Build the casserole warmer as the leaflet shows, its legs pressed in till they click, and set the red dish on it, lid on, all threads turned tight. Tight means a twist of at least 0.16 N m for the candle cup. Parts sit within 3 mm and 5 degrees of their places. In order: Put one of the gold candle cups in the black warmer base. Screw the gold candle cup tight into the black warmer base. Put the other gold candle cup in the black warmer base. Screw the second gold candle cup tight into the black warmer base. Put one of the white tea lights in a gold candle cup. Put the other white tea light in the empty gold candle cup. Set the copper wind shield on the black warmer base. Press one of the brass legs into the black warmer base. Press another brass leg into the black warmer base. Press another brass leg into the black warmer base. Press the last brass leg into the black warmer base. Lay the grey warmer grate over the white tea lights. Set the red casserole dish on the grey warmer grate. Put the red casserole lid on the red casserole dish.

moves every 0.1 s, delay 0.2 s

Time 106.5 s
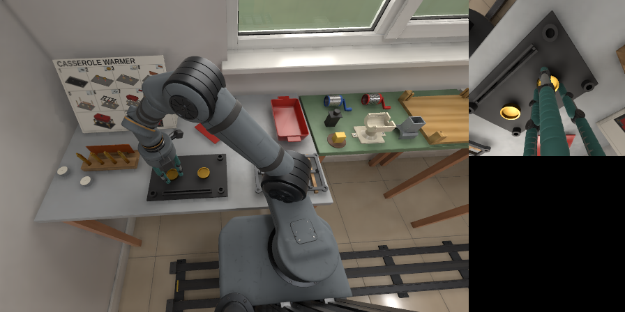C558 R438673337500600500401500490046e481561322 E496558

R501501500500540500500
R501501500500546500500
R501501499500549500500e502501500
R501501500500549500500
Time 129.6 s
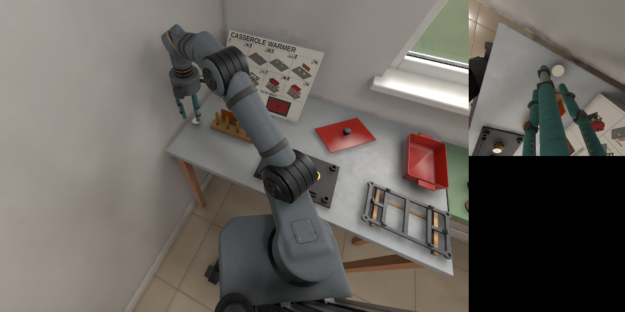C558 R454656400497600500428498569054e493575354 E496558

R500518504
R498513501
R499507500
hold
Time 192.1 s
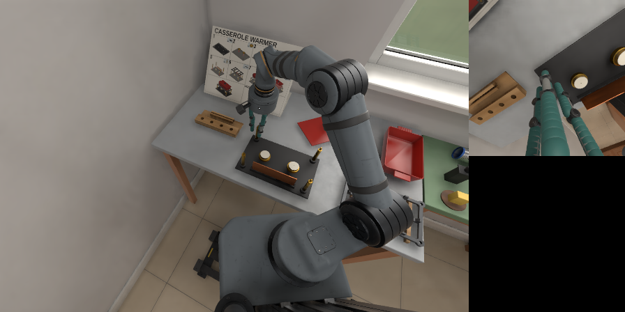C558 R522660381500600501596500470031e548567331 E496558

R501470499500500500509
R501471499500502500500
R504477497499505500500
R514484490499508500500
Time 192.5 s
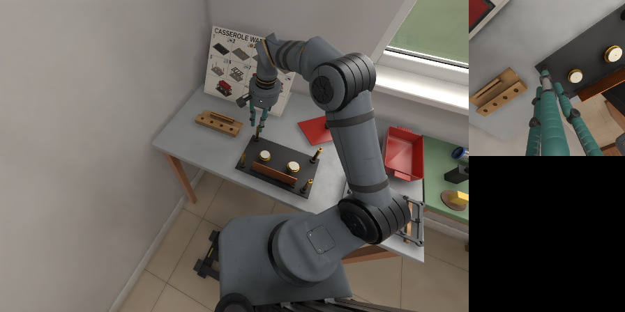C558 R522650381500600501596500470032e549562330 E496558

R527490482500511500500
R537494474500512500500
R541498470499513500500
R542500470499513500500
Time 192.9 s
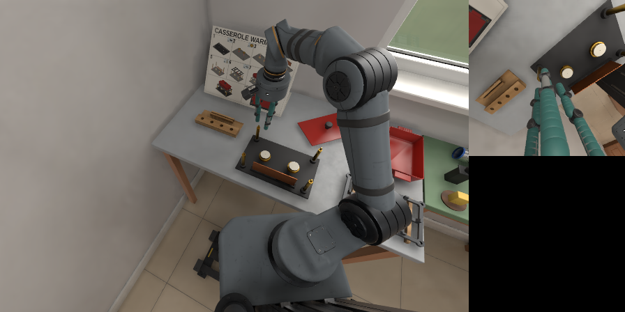C558 R529643377500600501591501459040e554557324 E496558

R543500470499513500500
R543500469499513500500
R543500469499514500500
R543500470499514499500
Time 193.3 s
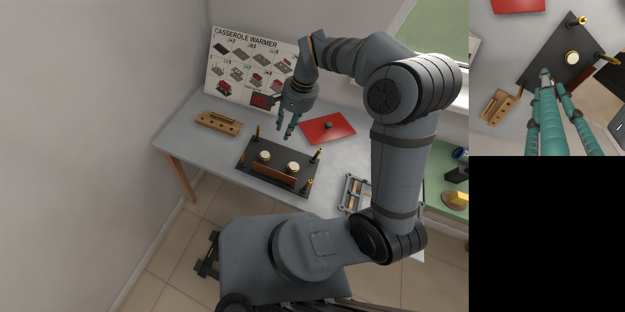C558 R547642364499600501582501442040e565551309 E496558

R544500470499513499500e518487472
R543500470499513500500e518485474
R543500470499513500500e516487475
R543500470499513499500e513492475
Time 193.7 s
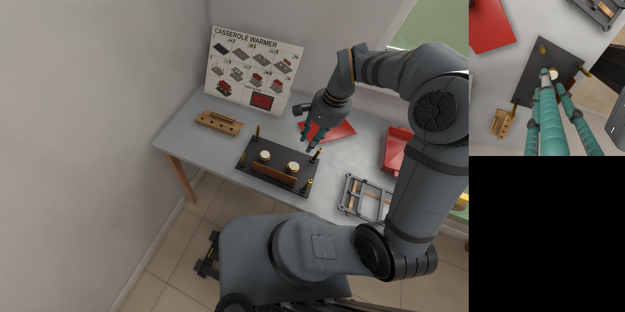C558 R567642350500600501568501427040e574546296 E496558

R543501469499513499500e511493478
R543504469499513499500e510494481
R543508471499513499500e509496485
R542511471499514499500e508498490
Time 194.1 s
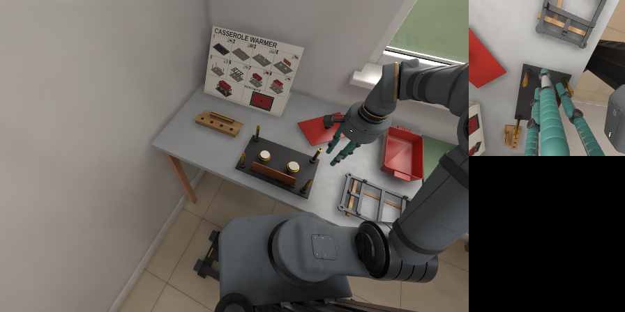C558 R588643335499600501549501413040e581541282 E496558

R541514471499514499500e509499495
R540518472499513499500e512501499
R540521473499513499500e515502503
R539522474500513499500e519504504
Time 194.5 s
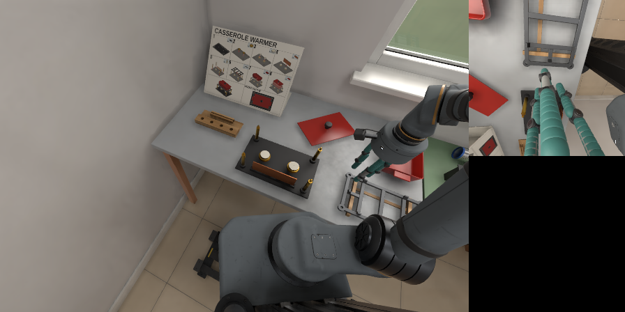C558 R606648322499600500530501405040e586541278 E496558

R537521475500512499500e521505504
R532519478499510499500
R525516484499508498500
R516512491500505498500
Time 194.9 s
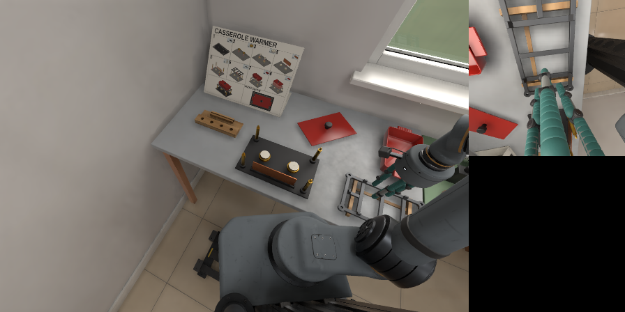C558 R623658310498600500511501401040e595543280 E496558

R508509496500502499500e507502506
R503506498
hold
hold
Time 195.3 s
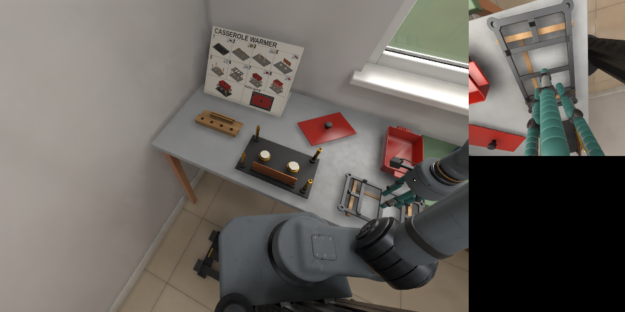C558 R628662307499600500505500400040e599544281 E496558

hold
R500506501
R500513502500501499500
R500520502
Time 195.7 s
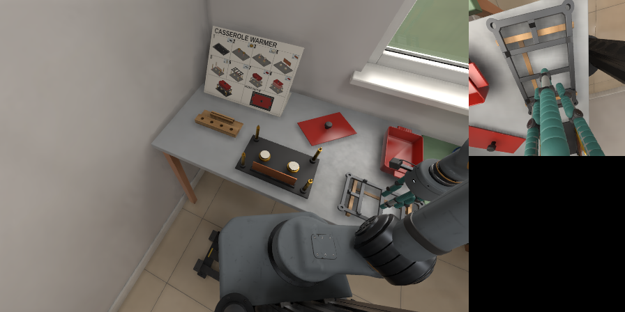C558 R629663306499600500505500400040e599544282 E496558

R500524502
R500520501
R500512500500500499460
R500505500
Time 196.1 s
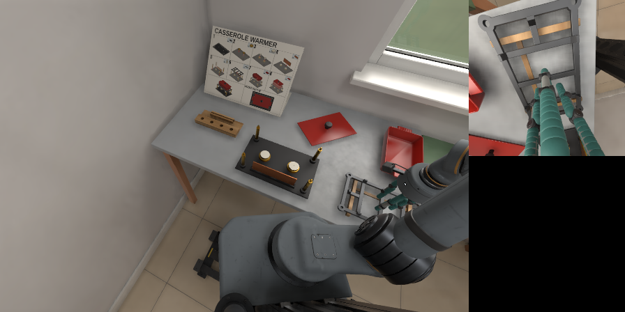C558 R629671307500600500504500400040e604548286 E496558

R500502500500500500500
hold
R500500500
hold
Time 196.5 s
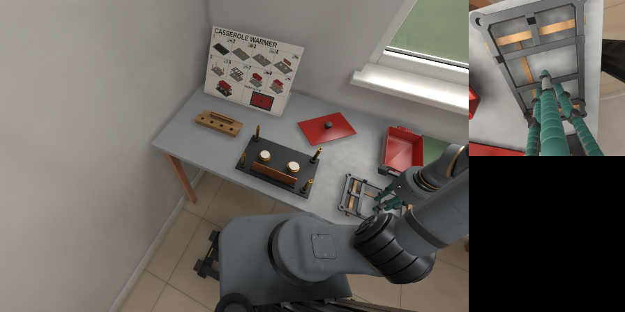C558 R629675307500600500504500400025e606549288 E496558

hold
hold
hold
R499493500
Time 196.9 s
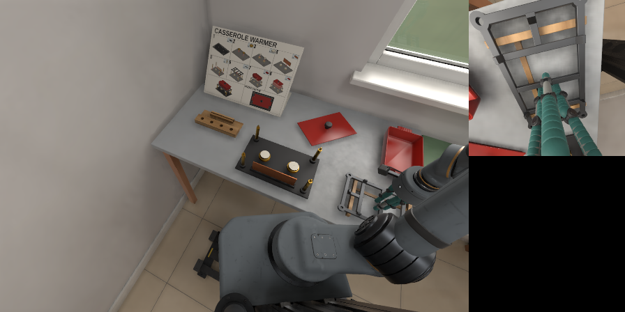C558 R629675307500600500504500400021e606549288 E496558

R497485501
R489474506
R479464511
R472461515
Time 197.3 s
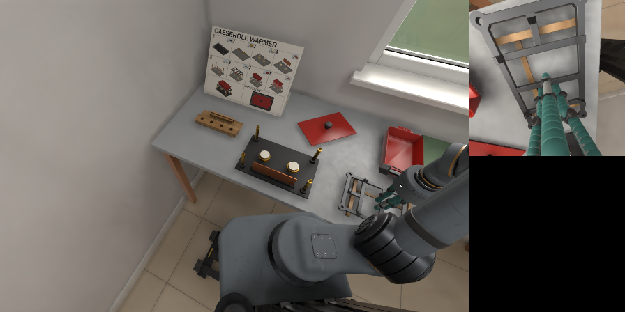C558 R628672307500600500504500400020e604548287 E496558

R469461517500499500500
R468462517
R466463517
R463467519
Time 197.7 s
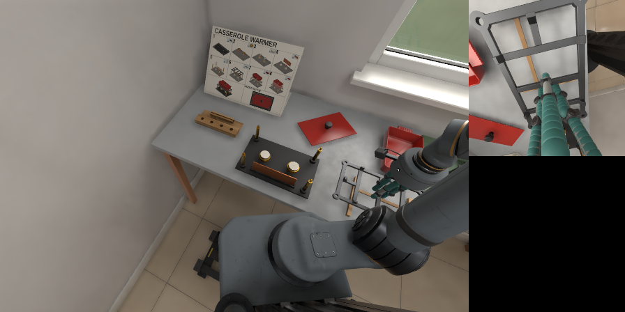C558 R617656313501600500505500400020e589541282 E496558

R461473522500499501500
R458480523e489500497
R455486524e495500501
R454491524e497500508
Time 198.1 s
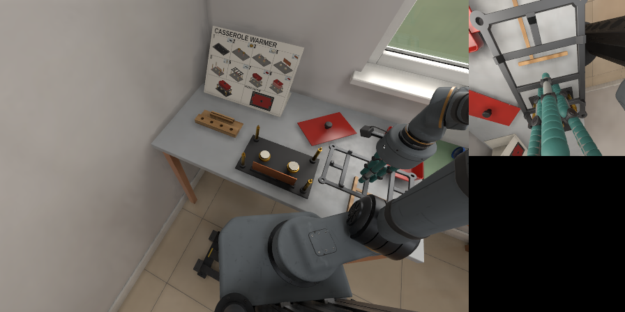C558 R599642323501600500505499400020e576539276 E496558

R453496525501499501500e498500514
R453499525e497500520
R454500524e493501524
R454502524
